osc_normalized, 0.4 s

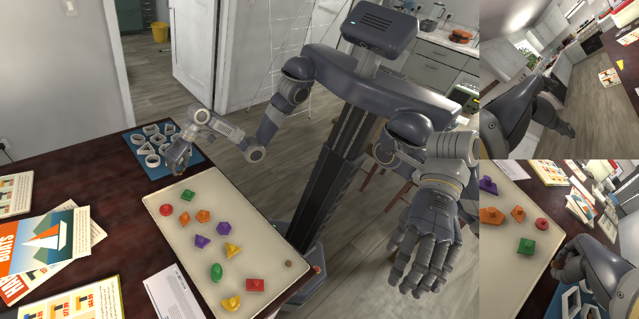R 529 -308 69, -3 0 -100, 99 13 -3, 9, tips 15 29 125, 15 62 125, 7 44 72, -10 40 64, -22 39 58. L 489 382 409, 40 15 -91, -85 -31 -42, 96, tips 15 12 123, 21 -106 124, 4 -106 125, -13 -107 122, -28 -104 102. Base. Camera 880 356 821, -53 -52 -67, -77 63 12

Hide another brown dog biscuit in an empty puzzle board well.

[0.172, -0.663, -0.027, 0.002, 0.007, -0.221, 0.89, 0.000, 0.000, 0.000, 0.000, 0.000, 0.000, 0.000, 0.000, 0.000, 0.000, 0.000, 0.000, 0.000, 0.000, 0.000, 0.001, -0.002, 0.000, 0.000, 0.000, 0.000, -1.00, 0.000, 0.000, 0.000, 0.000, 0.000, 0.000, 0.000, 0.000, 0.000, 0.000, 0.000, 0.000, 0.000, 0.000, 0.000, 0.000, 0.000, 0.000]
